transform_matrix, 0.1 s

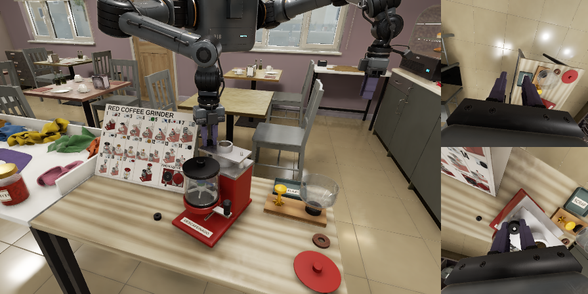R 447 -286 988, 0 0 -100, 17 99 0, 23. L 619 241 1130, 0 0 -100, 71 -71 0, 34. Base. Camera 1095 -590 1344, -78 42 -47, 47 88 1
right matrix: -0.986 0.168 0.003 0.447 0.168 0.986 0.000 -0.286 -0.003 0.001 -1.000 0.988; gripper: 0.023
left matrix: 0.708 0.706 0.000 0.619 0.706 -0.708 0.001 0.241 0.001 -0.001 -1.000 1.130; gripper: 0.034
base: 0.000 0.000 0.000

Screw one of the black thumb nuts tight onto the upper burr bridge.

right matrix: -0.963 0.271 0.003 0.447 0.271 0.963 0.000 -0.286 -0.003 0.000 -1.000 0.988; gripper: 0.033
left matrix: 0.708 0.707 0.001 0.619 0.707 -0.708 0.002 0.241 0.002 -0.001 -1.000 1.129
